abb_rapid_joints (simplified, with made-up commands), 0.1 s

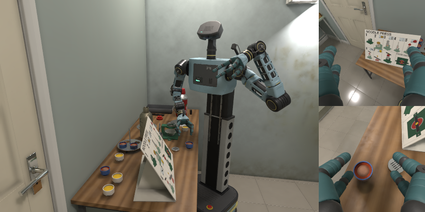R joints -28 34 -37 128 17 -34 78, 287 -13 106, 46 65 -61, 81 -58 0, 68, tips 19 -42 131, 19 42 131, -19 42 131, -19 -42 131. L joints 14 57 43 142 86 -95 98, 395 302 547, 81 -31 -50, -44 -89 -16, 112, tips 19 66 131, 19 -66 131, -19 -66 131, -19 66 131. Torso joints 783. Base. Camera 1340 841 684, -66 -70 -28, -72 69 -1
T_ROB_R: MoveAbsJ [-27.8,34.2,-36.8,128.1,16.7,-33.7,77.8], v10, fine, tool0;
T_ROB_R: g_MoveTo 67.8;
T_ROB_R: Set_thumb [18.6,-42.1,131.1];
T_ROB_R: Set_index [18.6,41.9,131.2];
T_ROB_R: Set_middle [-18.6,42.0,131.0];
T_ROB_R: Set_ring [-18.6,-42.0,131.0];
T_ROB_L: MoveAbsJ [14.0,57.0,42.5,141.7,86.5,-95.3,97.6], v10, fine, tool0;
T_ROB_L: g_MoveTo 111.7;
T_ROB_L: Set_thumb [18.6,66.1,131.0];
T_ROB_L: Set_index [18.6,-66.1,131.0];
T_ROB_L: Set_middle [-18.6,-66.1,131.0];
T_ROB_L: Set_ring [-18.6,66.2,131.0];
Set_torso [783.1];
Set_base [0.0,0.0,0.0];

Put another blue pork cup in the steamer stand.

T_ROB_R: MoveAbsJ [-32.0,29.7,-38.1,123.6,11.0,-26.4,76.9], v200, fine, tool0;
T_ROB_R: g_MoveTo 68.3;
T_ROB_R: Set_thumb [18.6,-41.6,130.7];
T_ROB_R: Set_index [18.6,41.7,131.1];
T_ROB_R: Set_middle [-18.6,42.7,131.0];
T_ROB_R: Set_ring [-18.6,-42.7,130.9];
T_ROB_L: MoveAbsJ [14.0,57.0,42.5,141.7,86.4,-95.2,97.6], v10, fine, tool0;
Set_base [0.1,0.2,0.0];
